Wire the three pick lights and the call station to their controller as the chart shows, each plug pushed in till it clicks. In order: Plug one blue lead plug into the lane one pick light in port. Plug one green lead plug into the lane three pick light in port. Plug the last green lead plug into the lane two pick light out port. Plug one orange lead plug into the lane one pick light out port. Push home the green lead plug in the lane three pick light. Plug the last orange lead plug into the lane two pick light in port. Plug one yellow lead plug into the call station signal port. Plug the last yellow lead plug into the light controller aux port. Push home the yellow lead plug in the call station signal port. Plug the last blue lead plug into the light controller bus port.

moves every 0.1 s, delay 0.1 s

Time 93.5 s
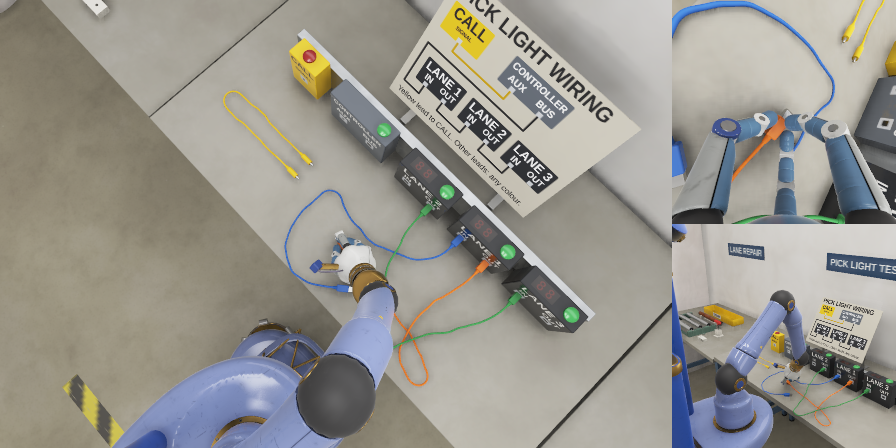C580 R498778286472578556561469573015t500482647i509505644m486512646e496655222

R505496491512500506500i508504502m495500500
R503498494508500504500i506503502m497499500
Rm499499500
hold
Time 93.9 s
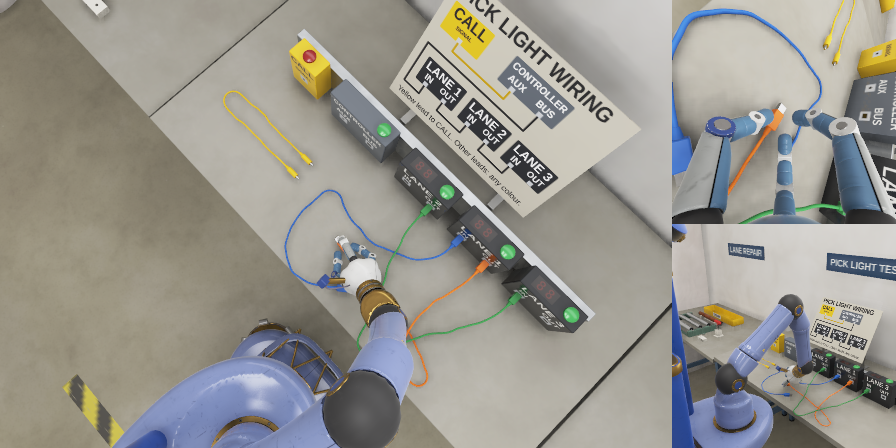C580 R500776283468567567563463568028t500478647i518510646m481512646e504658217

hold
hold
R500501500500497501500i501501500
R501502501500494501500
R501505502500490500500
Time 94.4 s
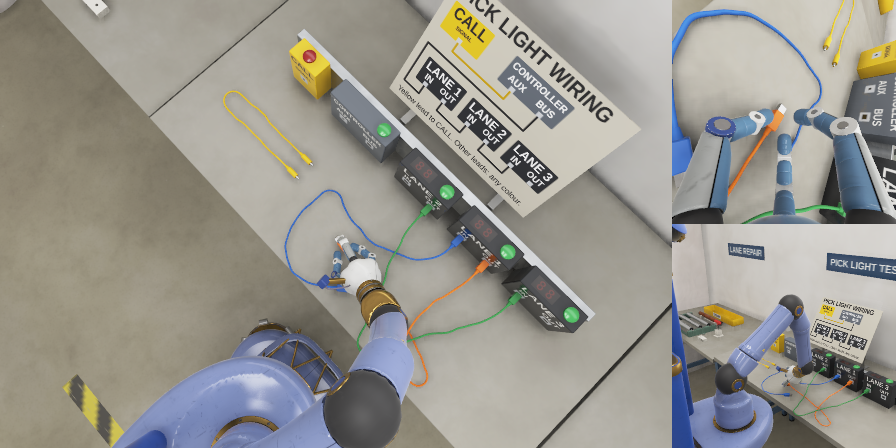C580 R499776283466567566562463569029t500478647i519511646m481512646e504659217

R501507503500486500500
R501507503500486500500
R501506501500489500500
R500505501
